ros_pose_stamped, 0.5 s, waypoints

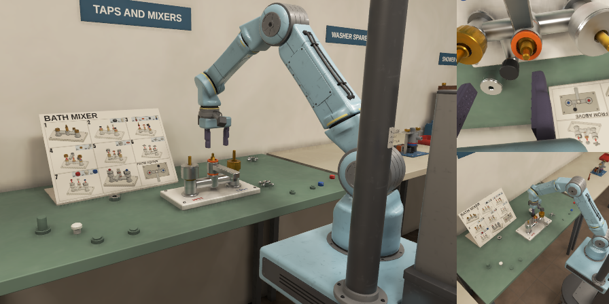R 590 91 175, 0 0 -100, -8 100 0, 63. Base. Camera -388 697 397, 80 -56 -21, -57 -82 1
pose: {position: {x: 0.5899, y: 0.0911, z: 0.1746}, orientation: {x: -0.041, y: 0.999, z: 0.002, w: 0.001}}
gripper: {position: 0.0633}
base: {forward: 0.0000, left: 0.0000, turn_left: 0.000}

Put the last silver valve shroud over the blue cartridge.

pose: {position: {x: 0.6803, y: -0.0194, z: 0.0887}, orientation: {x: -0.335, y: 0.942, z: 0.002, w: 0.000}}
gripper: {position: 0.0683}
